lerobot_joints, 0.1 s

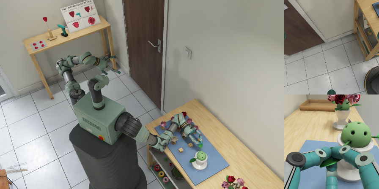R joints 21 17 -5 73 -5 -145 -93, 393 -546 139, -36 -91 -19, -78 41 -47, 2, tips 0 -8 146, 7 3 146, -9 6 147. L joints 84 64 -42 142 -128 108 -64, 419 223 493, 65 -32 -69, -33 -94 13, 142, tips 0 82 147, 71 -41 147, -71 -41 147. Torso joints 487. Base. Camera -583 -760 1708, 54 39 -74, 56 -83 -4
{"right_j1.pos": 21.4, "right_j2.pos": 16.6, "right_j3.pos": -4.6, "right_j4.pos": 72.9, "right_j5.pos": -4.8, "right_j6.pos": -144.8, "right_j7.pos": -93.1, "right_grip.pos": 1, "right_thumb_x.pos": 0.0, "right_thumb_y.pos": -8.5, "right_thumb_z.pos": 146.1, "right_index_x.pos": 7.2, "right_index_y.pos": 3.1, "right_index_z.pos": 146.2, "right_middle_x.pos": -9.2, "right_middle_y.pos": 5.5, "right_middle_z.pos": 147.5, "left_j1.pos": 84.3, "left_j2.pos": 64.1, "left_j3.pos": -41.8, "left_j4.pos": 142.2, "left_j5.pos": -127.8, "left_j6.pos": 107.9, "left_j7.pos": -64.1, "left_grip.pos": 100, "left_thumb_x.pos": 0.0, "left_thumb_y.pos": 82.0, "left_thumb_z.pos": 146.6, "left_index_x.pos": 71.1, "left_index_y.pos": -41.0, "left_index_z.pos": 146.5, "left_middle_x.pos": -71.1, "left_middle_y.pos": -41.0, "left_middle_z.pos": 146.5, "t1.pos": 486.5, "forward.pos": 0.0, "left.pos": 0.0, "turn_left.pos": 0.0}

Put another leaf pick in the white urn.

{"right_j1.pos": 19.6, "right_j2.pos": 17.6, "right_j3.pos": -4.0, "right_j4.pos": 75.0, "right_j5.pos": -4.4, "right_j6.pos": -144.6, "right_j7.pos": -93.7, "right_grip.pos": 0, "right_thumb_x.pos": 0.0, "right_thumb_y.pos": -4.6, "right_thumb_z.pos": 144.3, "right_index_x.pos": 2.2, "right_index_y.pos": 2.8, "right_index_z.pos": 144.1, "right_middle_x.pos": -1.5, "right_middle_y.pos": 0.0, "right_middle_z.pos": 143.5, "left_j1.pos": 84.3, "left_j2.pos": 64.1, "left_j3.pos": -41.8, "left_j4.pos": 142.2, "left_j5.pos": -127.8, "left_j6.pos": 107.9, "left_j7.pos": -64.1, "left_grip.pos": 100, "left_thumb_x.pos": 0.0, "left_thumb_y.pos": 82.0, "left_thumb_z.pos": 146.6, "left_index_x.pos": 71.1, "left_index_y.pos": -41.1, "left_index_z.pos": 146.5, "left_middle_x.pos": -71.1, "left_middle_y.pos": -41.0, "left_middle_z.pos": 146.5, "t1.pos": 486.5, "forward.pos": -0.1, "left.pos": 0.0, "turn_left.pos": 0.0}
